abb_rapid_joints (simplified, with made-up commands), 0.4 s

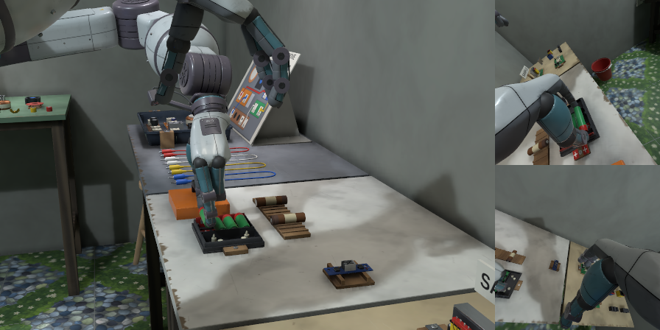R joints 122 56 -59 106 -111 92 -137, 776 -293 292, 0 0 -100, 100 0 0, 119, tips 21 -14 152, 30 130 154, 6 130 155. L joints 135 31 -106 100 104 -41 -12, 732 -73 53, -1 -1 -100, -27 96 -1, 39, tips 21 -16 153, 22 -96 154, 9 -55 79. Torso joints 294. Camera 835 -1022 395, -3 96 -27, 100 3 -1
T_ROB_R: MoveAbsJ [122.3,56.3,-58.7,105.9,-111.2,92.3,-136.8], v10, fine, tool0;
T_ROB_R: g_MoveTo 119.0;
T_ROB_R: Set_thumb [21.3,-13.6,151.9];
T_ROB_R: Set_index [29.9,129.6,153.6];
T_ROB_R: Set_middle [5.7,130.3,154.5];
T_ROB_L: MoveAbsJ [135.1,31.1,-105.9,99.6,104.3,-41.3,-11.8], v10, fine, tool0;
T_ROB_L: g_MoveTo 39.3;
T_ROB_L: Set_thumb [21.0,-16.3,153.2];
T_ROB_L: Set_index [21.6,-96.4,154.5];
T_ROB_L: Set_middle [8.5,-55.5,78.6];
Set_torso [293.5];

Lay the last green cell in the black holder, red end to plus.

T_ROB_R: Set_thumb [21.2,-13.5,151.9];
T_ROB_R: Set_index [30.0,129.5,153.6];
T_ROB_L: MoveAbsJ [134.6,30.9,-106.3,99.6,103.2,-40.6,-10.9], v30, fine, tool0;
T_ROB_L: g_MoveTo 24.3;
T_ROB_L: Set_thumb [21.6,-29.0,152.1];
T_ROB_L: Set_index [22.9,-84.6,153.3];
T_ROB_L: Set_middle [8.6,-54.7,79.1];
